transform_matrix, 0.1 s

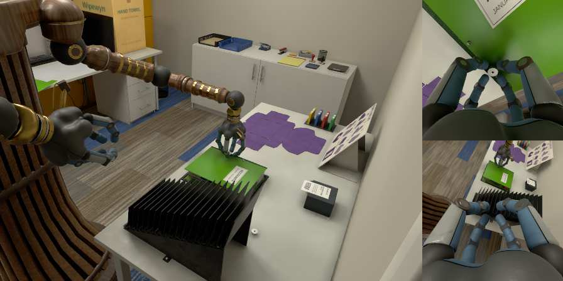R 533 -142 469, 14 78 -61, 86 -40 -31, 28, tips 0 -23 178, 24 1 179, 0 24 179, -23 0 179. L 691 532 81, 0 0 -100, -7 -100 0, 33, tips 0 27 179, 26 0 179, 0 -26 179, -27 0 179. Base. Camera 988 -654 896, -27 81 -53, 93 35 6
right matrix: 0.484 0.863 0.144 0.533 0.480 -0.400 0.781 -0.142 0.732 -0.309 -0.608 0.469; gripper: 0.028; thumb: 0.000 -0.023 0.178; index: 0.024 0.001 0.179; middle: 0.000 0.024 0.179; ring: -0.023 0.000 0.179
left matrix: 0.998 -0.066 -0.002 0.691 -0.066 -0.998 0.003 0.532 -0.002 -0.003 -1.000 0.081; gripper: 0.033; thumb: 0.000 0.027 0.179; index: 0.026 0.000 0.179; middle: 0.000 -0.026 0.179; ring: -0.027 0.000 0.179
base: 0.000 0.000 0.000

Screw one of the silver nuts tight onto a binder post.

right middle: 0.000 0.025 0.180; ring: -0.024 0.000 0.179
left matrix: 0.998 -0.068 -0.002 0.691 -0.068 -0.998 0.003 0.532 -0.002 -0.003 -1.000 0.080; gripper: 0.024; thumb: 0.000 0.022 0.179; index: 0.022 0.000 0.179; middle: 0.000 -0.022 0.179; ring: -0.022 0.000 0.179
